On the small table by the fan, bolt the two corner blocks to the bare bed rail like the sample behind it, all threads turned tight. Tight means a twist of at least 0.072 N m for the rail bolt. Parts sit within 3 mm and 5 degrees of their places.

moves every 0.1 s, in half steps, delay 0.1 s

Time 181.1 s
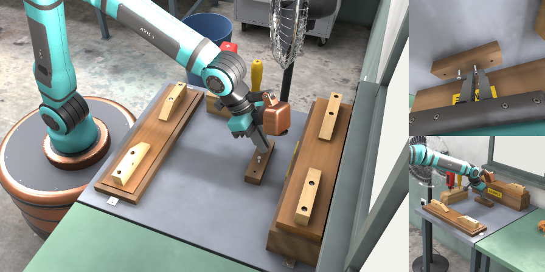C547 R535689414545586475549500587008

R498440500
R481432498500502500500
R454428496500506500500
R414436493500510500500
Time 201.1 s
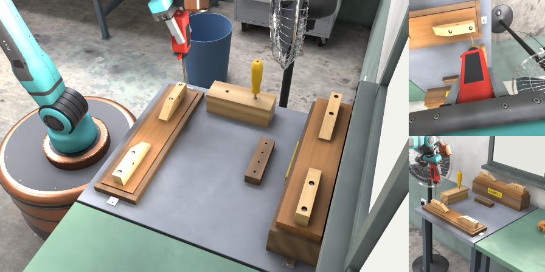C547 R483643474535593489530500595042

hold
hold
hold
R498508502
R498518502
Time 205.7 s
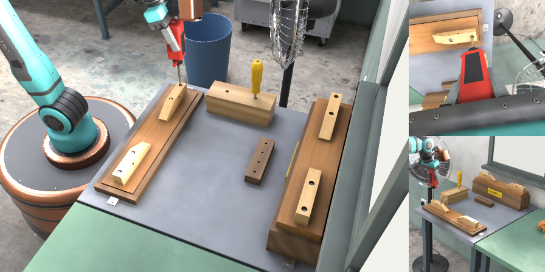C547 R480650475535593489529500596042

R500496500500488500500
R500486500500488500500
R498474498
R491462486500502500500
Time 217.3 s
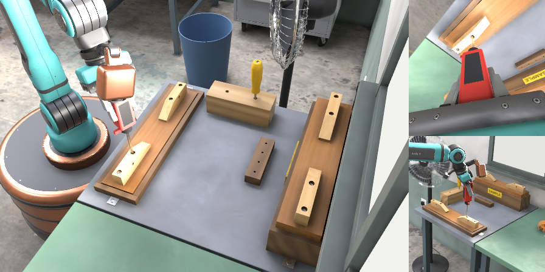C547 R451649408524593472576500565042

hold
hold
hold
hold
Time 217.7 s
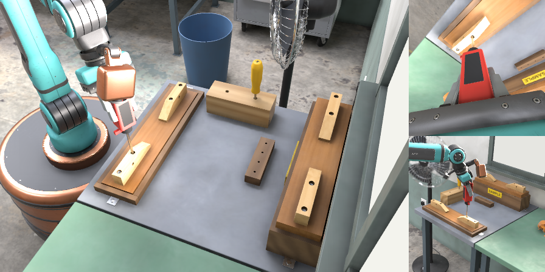C547 R451650408524593472575500566042

hold
hold
hold
R500504500
R500500500502502502500
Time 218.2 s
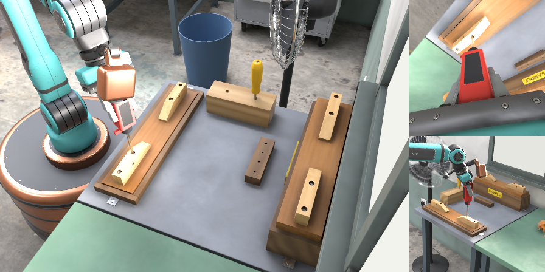C547 R451650408524593472575500566042

R500500500502496502500
R500496500500488502500
R500488502500488500500
R498476500
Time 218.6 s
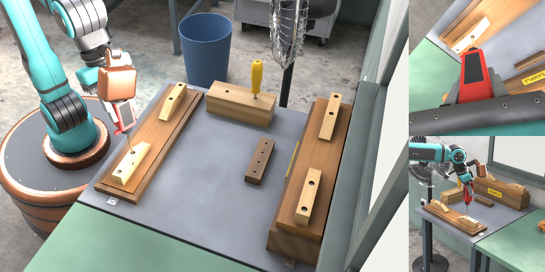C547 R452650408524593473574500567042

R491462488500500500500
R484456473500508500500
R473464445500518500500
R466478424500526500500
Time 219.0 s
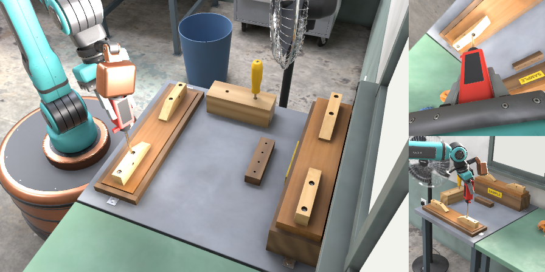C547 R451646406525593474573500569042

R464490424500526500500
R469496435500522500500
R479496462
hold
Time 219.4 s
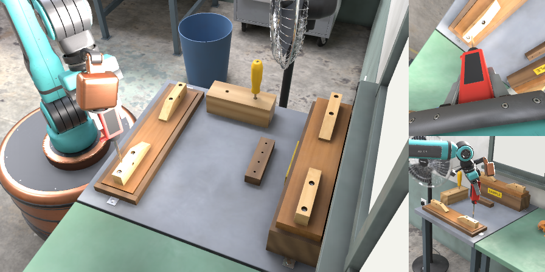C547 R446644395521593472581499559042

R495494495
R498496500
hold
hold
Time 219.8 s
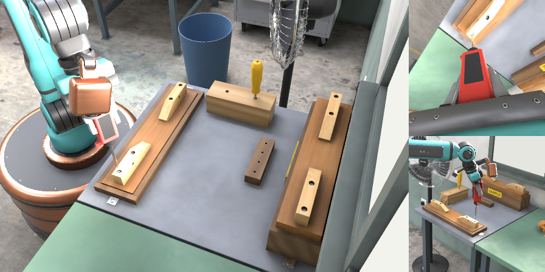C547 R445644392521593471582500557042

R498508502
R498520502
R498526502
R498524502
R497520503
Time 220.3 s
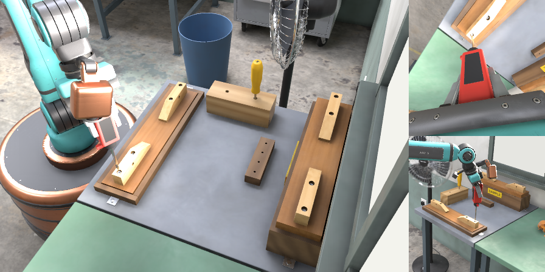C547 R445646392521593471582500557042

R498518502
R498512502
hold
hold
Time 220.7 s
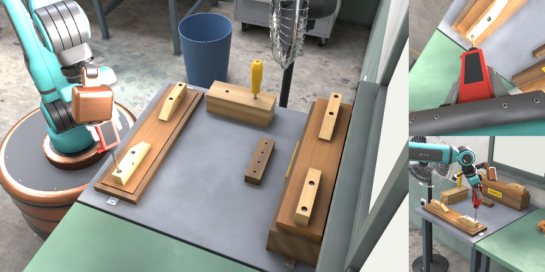C547 R445649392521593470582500557042

hold
hold
R498512502
hold
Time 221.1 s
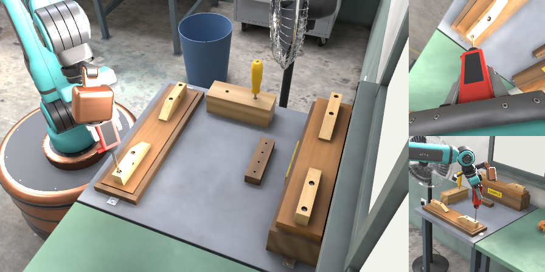C547 R445649392521593470582500557042

hold
hold
hold
hold
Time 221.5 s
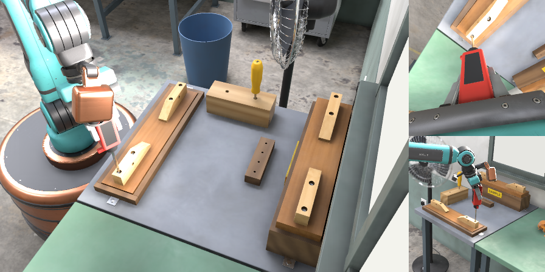C547 R445649392521593470582500557042

hold
R498512500
hold
hold
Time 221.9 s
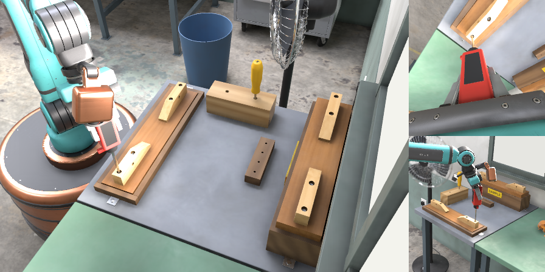C547 R445649392521593470582500557042

hold
hold
hold
hold
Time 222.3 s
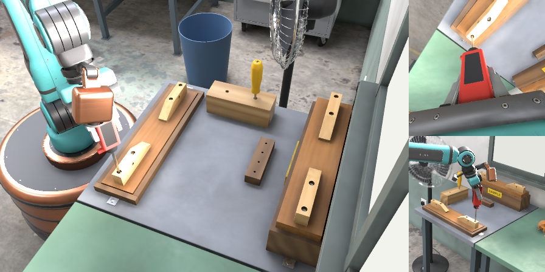C547 R445649392521593470582500557042

R498510502
hold
R498510502
hold
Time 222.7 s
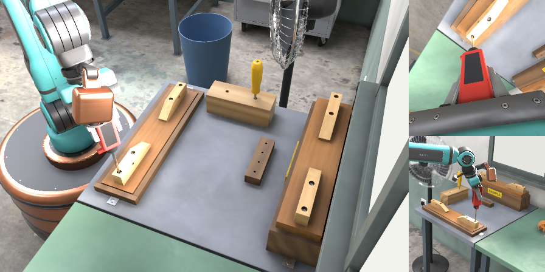C547 R445649392521593470582500557042

R498510502
hold
hold
R498510500
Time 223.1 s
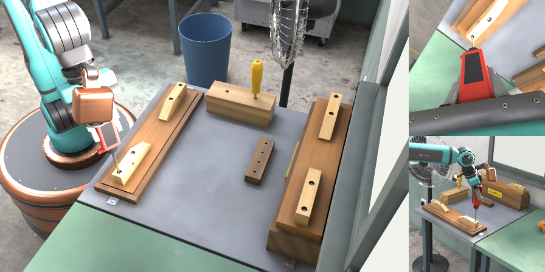C547 R445649392521593470582500557042

hold
hold
hold
hold
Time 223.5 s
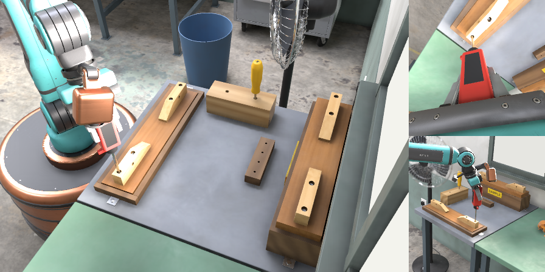C547 R445650392521593470582500557042

hold
hold
hold
hold
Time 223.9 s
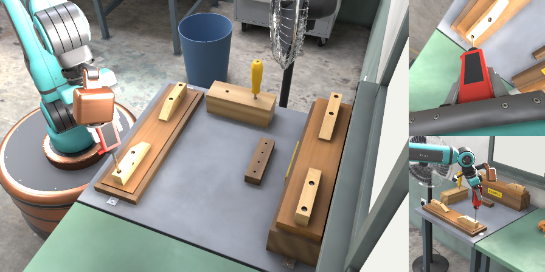C547 R445650392521593470582500558042

R500504500
R500500500
R500500500500496502500
R500496502500488502500
R500484502
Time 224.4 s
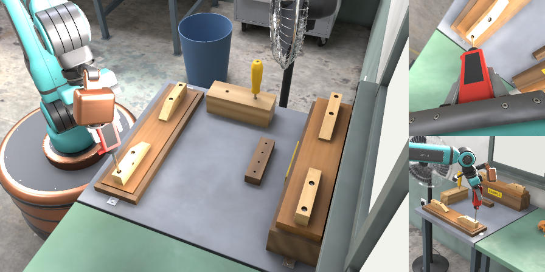C547 R445650392521593471581500558042

R504468507500490500500
R523456528500492500500
R550454556500490500500
R576464583500486500500
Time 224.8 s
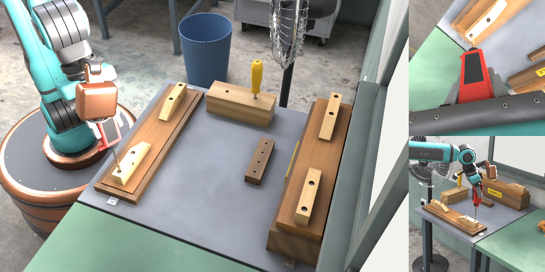C547 R447646394523593472578500563042

R595476599500482500500
R603482610500480498500
R606486613500478498500
R606488615500478498500
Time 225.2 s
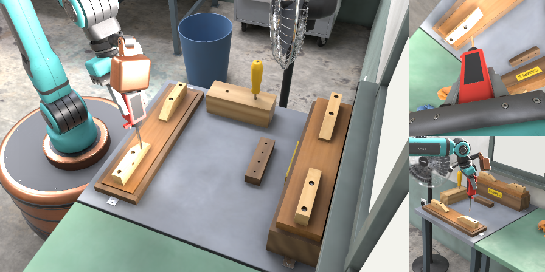C547 R463642410525593474571501571042

R608488615502476500500
R608490615502476500500
R608488615502476500500
R608488615500476498500
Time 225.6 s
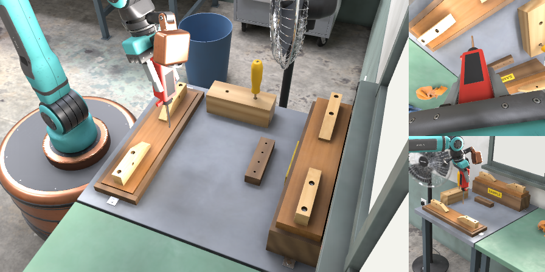C547 R478641425527593477563501578042

R608488615500476498500
R608490615502476498500
R608492615502476500500
R608494613502476500500
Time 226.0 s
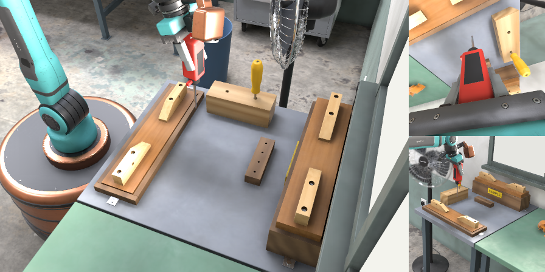C547 R495640443530593481553501585042

R605498609500476500500
R591500594502478498500
R570502574502484498500
R543500545502490498500
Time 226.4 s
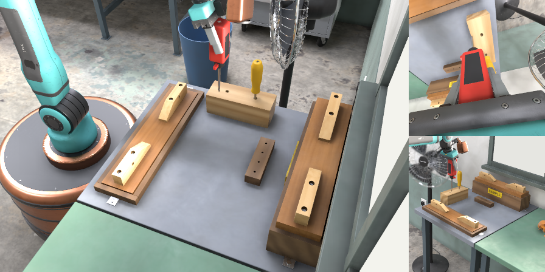C547 R511640459532593485542501591042

R520498524
hold
hold
hold
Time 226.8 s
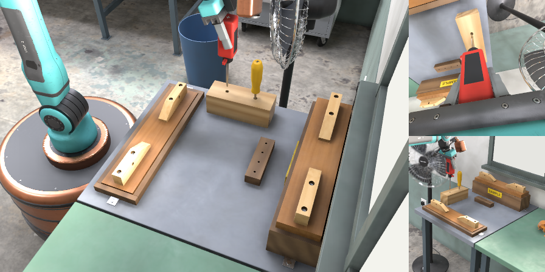C547 R515641463533593486539500592042

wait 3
R498496498
hold
hold
R496508499
R496522499
R498532498
R498538498
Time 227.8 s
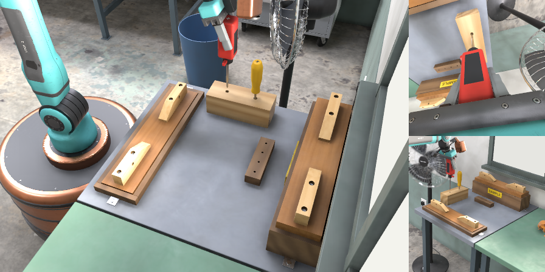C547 R515642463533593486539500592042

R498544500
R496552501
R496560501
R498562500
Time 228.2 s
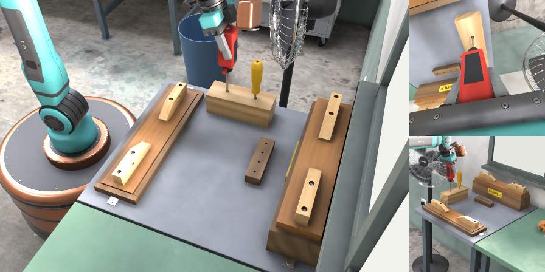C547 R515649463533593486539500592042

R498554500
R498542500
R496524501
hold
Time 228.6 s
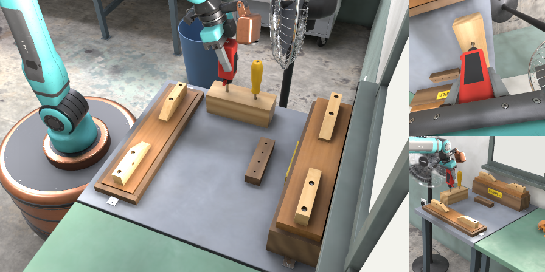C547 R515659463533593486539500592042

hold
hold
hold
R498498500500500500528
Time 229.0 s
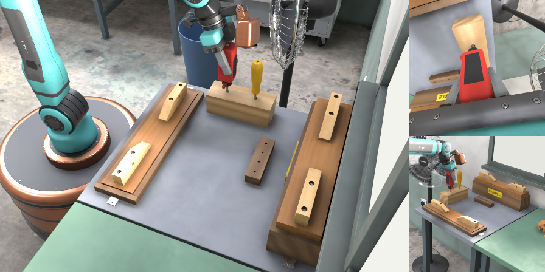C547 R515661463533593486539500592042

hold
R498498500
hold
R494486501
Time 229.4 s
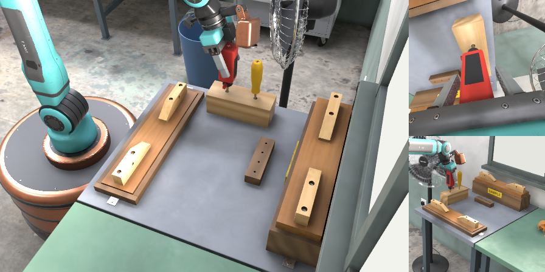C547 R515661463533593486539500592070

R487464505
R474434510500500500504
R460406515
R449388520500500500510
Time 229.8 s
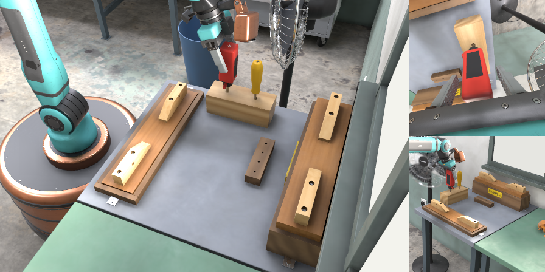C547 R512653464533593486539500592074

R442380524
R442392524500500500506
R449412520
R462440515
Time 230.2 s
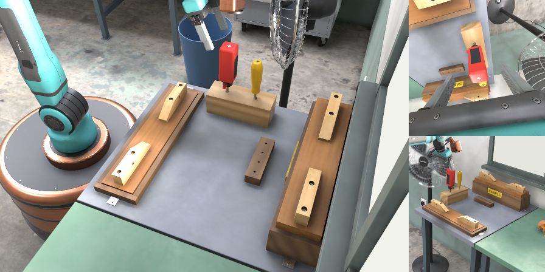C547 R503636467534593486539500592090

R479466509
R491484504
hold
hold
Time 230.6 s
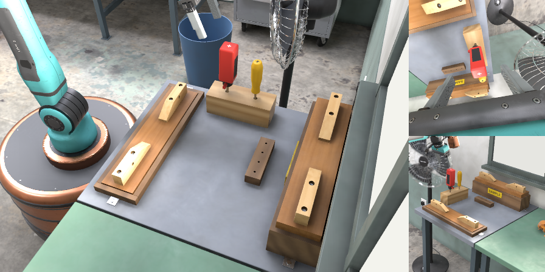C547 R501632468533593486539500592090

hold
hold
hold
hold
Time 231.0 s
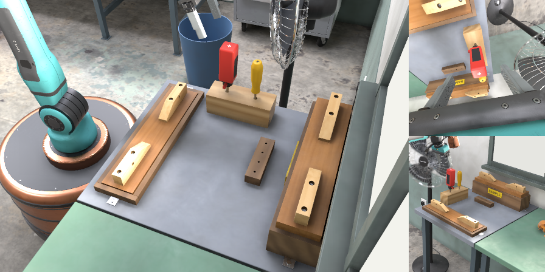C547 R501632468533593486539500592090

hold
hold
hold
hold
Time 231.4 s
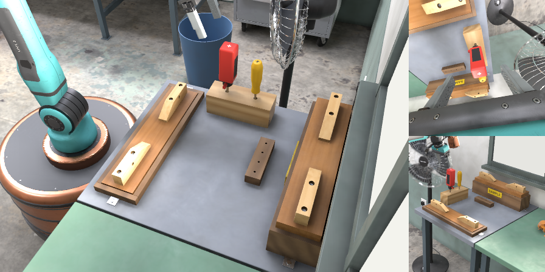C547 R501632468533593486539500592090

done
